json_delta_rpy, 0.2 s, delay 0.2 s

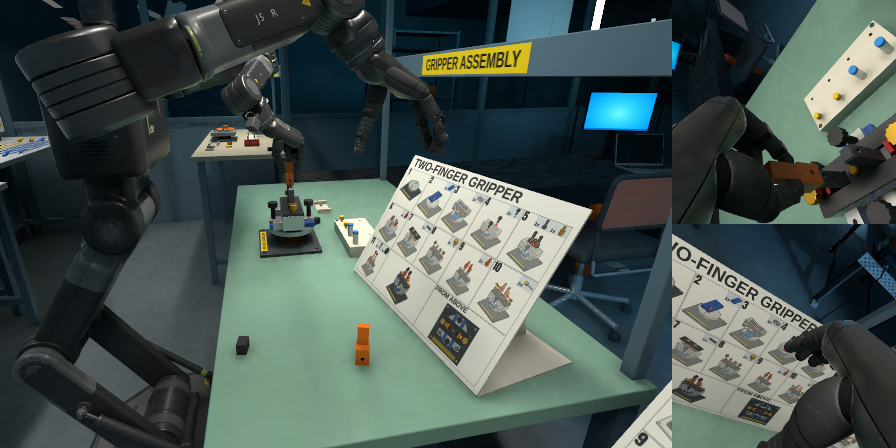R 511 -420 329, 0 0 -100, 100 0 0, 96, tips 15 -12 123, 21 106 124, 4 106 125, -13 107 122, -28 104 102. L 382 16 204, 2 32 -95, -100 -1 -2, 6, tips 15 -32 124, 16 -59 125, 7 -45 63, -10 -42 56, -22 -42 51. Base. Camera 296 -995 429, 19 92 -35, 98 -20 0

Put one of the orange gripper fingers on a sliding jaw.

{"left": {"grip": 0.00}}
